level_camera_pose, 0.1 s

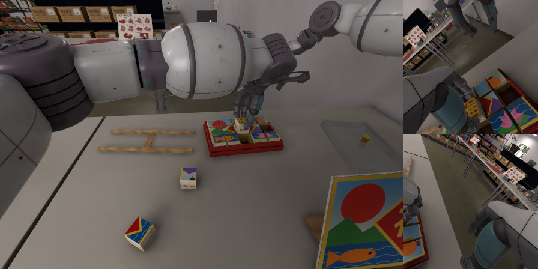R 285 276 674, 0 100 0, -74 0 67, 53, tips 22 22 153, 30 95 155, 6 94 155. L 155 347 508, -8 99 -11, 12 -10 -99, 39, tips 20 -28 153, 30 -87 155, 5 -88 155. Base. Camera 431, 0 63 77, 100 0 0
R571569419500600500426500567053t500500500i500500500m500500500 L539587377492599489512490401039t500500500i500500500m500500500 B500500500

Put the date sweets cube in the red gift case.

Rt500499500i500501500 L539587378492599489512490401025t500489498i500507499m500504499
